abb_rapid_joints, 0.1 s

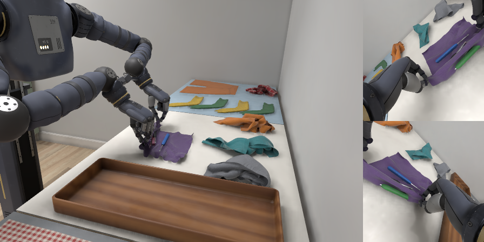R joints 51 28 -80 118 18 -86 73, 456 -20 49, 3 1 -100, 98 19 3, 0, tips 16 41 123, 16 55 124, 7 45 63, -10 43 56, -22 42 51. L joints 54 58 -86 132 19 -76 83, 431 188 47, 3 0 -100, -100 0 -3, 0, tips 16 -41 122, 17 -54 123, 7 -45 63, -10 -43 56, -22 -42 51. Torso joints 657. Base. Camera 781 -744 401, -25 91 -34, 96 28 4
T_ROB_R: MoveAbsJ [51.1,27.8,-79.9,118.3,18.1,-86.1,73.0], vmax, fine, tool0;
T_ROB_R: g_MoveTo 0.0;
T_ROB_R: Set_thumb [15.7,40.8,123.0];
T_ROB_R: Set_index [16.3,55.1,124.2];
T_ROB_R: Set_middle [6.7,44.6,62.6];
T_ROB_R: Set_ring [-9.9,42.6,55.9];
T_ROB_R: Set_little [-21.6,41.6,50.9];
T_ROB_L: MoveAbsJ [53.7,58.0,-85.7,132.0,19.1,-75.6,82.6], vmax, fine, tool0;
T_ROB_L: g_MoveTo 0.0;
T_ROB_L: Set_thumb [16.3,-40.9,122.4];
T_ROB_L: Set_index [17.3,-54.2,123.3];
T_ROB_L: Set_middle [6.6,-45.1,62.5];
T_ROB_L: Set_ring [-10.0,-43.2,55.8];
T_ROB_L: Set_little [-21.9,-42.1,50.8];
Set_torso [657.3];
Set_base [0.0,0.0,0.0];

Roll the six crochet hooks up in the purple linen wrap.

T_ROB_R: MoveAbsJ [50.7,27.8,-80.0,116.5,17.8,-84.2,72.6], vmax, fine, tool0;
T_ROB_R: Set_thumb [17.0,53.2,118.4];
T_ROB_R: Set_index [18.5,42.2,119.1];
T_ROB_R: Set_middle [6.7,44.7,62.6];
T_ROB_R: Set_ring [-10.0,42.6,55.8];
T_ROB_R: Set_little [-21.2,41.5,50.9];
T_ROB_L: MoveAbsJ [53.6,57.1,-85.6,129.9,19.0,-74.5,82.2], vmax, fine, tool0;
T_ROB_L: Set_thumb [16.9,-51.4,118.2];
T_ROB_L: Set_index [18.7,-43.9,119.1];
T_ROB_L: Set_middle [6.6,-44.9,63.0];
T_ROB_L: Set_ring [-10.1,-43.5,55.6];
T_ROB_L: Set_little [-21.5,-42.1,50.8];
